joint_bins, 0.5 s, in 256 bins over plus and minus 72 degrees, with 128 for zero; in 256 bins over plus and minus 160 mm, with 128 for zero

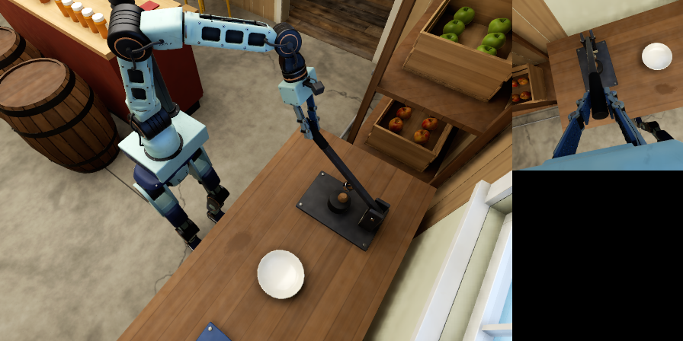R joints 6 13 48 96 -28 60 51, 498 250 355, 40 0 -92, -1 -100 0, 30. Torso joints 441. Camera 716 -279 1047, -33 39 -86, 80 60 -3

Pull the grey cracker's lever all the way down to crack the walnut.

120 125 123 163 114 100 155 0 128
